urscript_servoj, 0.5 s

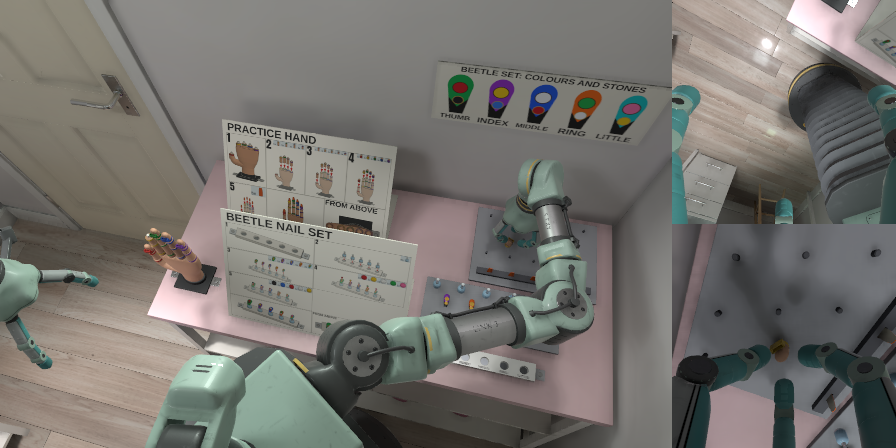R joints 115 126 -108 81 -141 110 -17, 54 -741 59, 0 0 -100, -48 88 1, 28, tips 0 -22 147, 19 11 147, -19 11 147. L joints 121 26 -90 96 -105 125 -62, 441 98 398, 0 0 -100, 0 -100 0, 142, tips 0 82 147, 71 -41 147, -71 -41 147. Torso joints 370. Base. Camera -131 -108 1149, 41 -28 -87, -68 -73 -8
servoj([2.0130, 2.2037, -1.8855, 1.4109, -2.4536, 1.9250, -0.3044]) # right
rq_move(205) # right
set_thumb([0.000, -0.022, 0.147]) # right
set_index([0.019, 0.011, 0.147]) # right
set_middle([-0.019, 0.011, 0.147]) # right
servoj([2.1118, 0.4584, -1.5664, 1.6731, -1.8250, 2.1858, -1.0737]) # left
rq_move(0) # left
set_thumb([0.000, 0.082, 0.147]) # left
set_index([0.071, -0.041, 0.147]) # left
set_middle([-0.071, -0.041, 0.147]) # left
set_torso([0.370])
set_base([0.000, 0.000, 0.0000])

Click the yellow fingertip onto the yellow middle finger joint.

servoj([2.0152, 2.2072, -1.8897, 1.4199, -2.4555, 1.9187, -0.2970]) # right
set_index([0.019, 0.011, 0.146]) # right
set_base([0.000, 0.000, -0.0002])
